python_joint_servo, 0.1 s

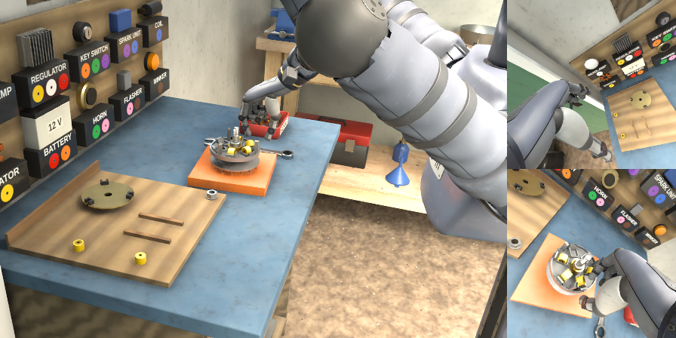R joints 124 49 -121 131 65 -73 97, 473 -186 101, 0 1 -100, 98 -20 0, 18, tips 15 23 125, 15 70 125, 6 43 74, -10 40 66, -21 39 60. L joints 125 20 -75 66 -100 104 -132, 579 119 443, 0 0 -100, -100 -9 0, 96, tips 15 12 123, 21 -106 124, 4 -106 125, -13 -107 122, -28 -104 102. Torso joints 604. Base. Camera 331 877 570, 12 -88 -46, -98 -17 6
right.servo_j([2.160, 0.855, -2.117, 2.285, 1.138, -1.278, 1.697])
right.gripper.move(0.018)
right.move_thumb(0.015, 0.023, 0.125)
right.move_index(0.015, 0.070, 0.125)
right.move_middle(0.006, 0.043, 0.074)
right.move_ring(-0.010, 0.040, 0.066)
right.move_little(-0.021, 0.039, 0.060)
left.servo_j([2.184, 0.357, -1.317, 1.143, -1.737, 1.816, -2.309])
left.gripper.move(0.096)
left.move_thumb(0.015, 0.012, 0.123)
left.move_index(0.021, -0.106, 0.124)
left.move_middle(0.004, -0.106, 0.125)
left.move_ring(-0.013, -0.107, 0.122)
left.move_little(-0.028, -0.104, 0.102)
torso.move(0.604)
base.move(0.000, 0.000, 0.000)

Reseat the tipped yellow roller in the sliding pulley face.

right.servo_j([2.150, 0.853, -2.120, 2.289, 1.125, -1.279, 1.709])
right.move_thumb(0.015, 0.024, 0.125)
right.move_index(0.015, 0.070, 0.126)
right.move_little(-0.021, 0.040, 0.059)
